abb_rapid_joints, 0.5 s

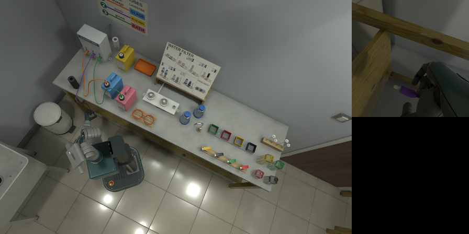R joints 30 5 127 48 -26 34 -85, 122 -595 379, -76 -53 -38, 56 -83 4, 23, tips 16 20 106, 17 73 108, 7 43 74, -10 40 66, -21 39 60. Torso joints 516. Base. Camera -202 278 2400, -21 -28 -94, -94 31 12
MoveAbsJ [29.5,4.6,126.5,47.9,-26.2,33.7,-85.1], vmax, fine, tool0;
g_MoveTo 22.9;
Set_thumb [16.5,20.2,106.3];
Set_index [16.6,72.8,107.8];
Set_middle [6.6,43.4,74.0];
Set_ring [-9.6,40.1,65.8];
Set_little [-21.3,39.1,59.5];
Set_torso [515.6];
Set_base [0.0,0.0,0.0];

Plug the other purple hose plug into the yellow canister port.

MoveAbsJ [29.3,4.8,125.8,49.9,-26.3,29.8,-83.5], vmax, fine, tool0;
g_MoveTo 14.4;
Set_thumb [17.1,25.6,106.3];
Set_index [16.6,67.8,107.8];
Set_middle [6.6,43.8,73.6];
Set_little [-21.0,39.1,58.8];
Set_base [0.2,-0.1,0.0];
